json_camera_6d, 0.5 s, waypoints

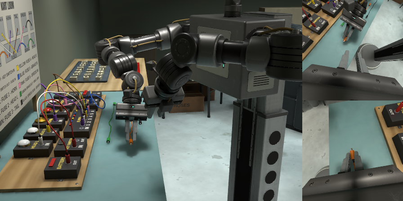R -69 130 1199, 0 92 -39, -99 -5 -10, 12. L 12 39 1068, -22 55 80, 93 -11 34, 23. Base. Camera 536, -1 -95 -30
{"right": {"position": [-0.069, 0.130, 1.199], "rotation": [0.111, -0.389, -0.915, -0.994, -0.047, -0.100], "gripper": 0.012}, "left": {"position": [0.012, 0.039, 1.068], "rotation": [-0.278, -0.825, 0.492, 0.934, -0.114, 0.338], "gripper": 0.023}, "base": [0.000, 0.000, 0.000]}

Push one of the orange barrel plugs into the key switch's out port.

{"right": {"position": [-0.065, 0.048, 1.172], "rotation": [0.559, -0.193, -0.807, -0.795, -0.400, -0.455], "gripper": 0.000}, "left": {"position": [0.012, 0.038, 1.068], "rotation": [-0.278, -0.826, 0.491, 0.934, -0.113, 0.338], "gripper": 0.023}, "base": [0.000, 0.000, 0.000]}
